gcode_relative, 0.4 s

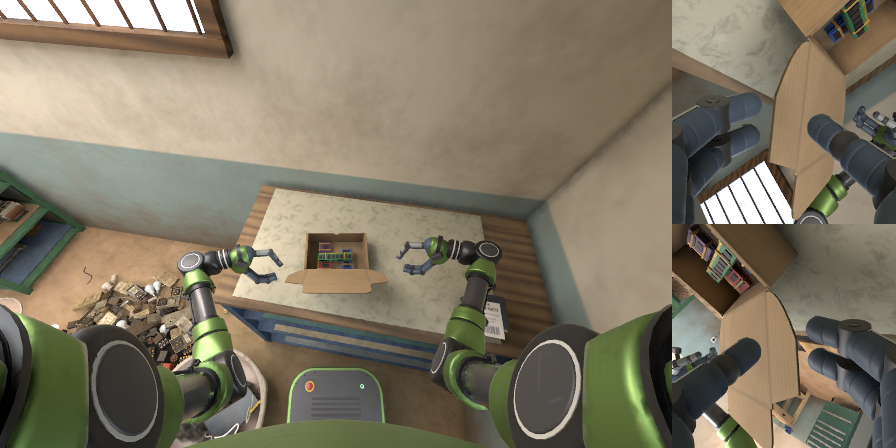R 481 -230 1029, -2 73 -68, -60 -55 -58, 29, tips 0 -24 145, 12 22 146, -12 22 147. L 456 201 1022, -5 -79 -61, 66 -48 57, 29, tips 0 24 145, 12 -22 146, -12 -23 147. Base. Head 0 56. Camera 105 -1 1820, 56 0 -83, 0 -100 0

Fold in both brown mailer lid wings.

T1 G91 G1 X-20.7 Y25.2 Z-11.4 A2.5 B1.4 C-0.9 S29.0
T2 G91 G1 X-3.7 Y-5.2 Z-3.2 A-0.4 B0.0 C0.0 S29.6
